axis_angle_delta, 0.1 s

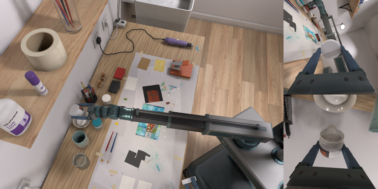R 813 -770 152, 76 -60 -26, 62 78 0, 66. L 487 -141 215, -26 -97 0, -25 7 97, 66. Camera 741 -158 1252, -25 -41 -88, -87 50 1

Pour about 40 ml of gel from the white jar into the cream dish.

right position: -0.2 0.2 1.1; rotation: -0.49 -0.87 0.00 2.4; gripper: 5.6
left position: -0.1 0.1 0.1; gripper: 5.6
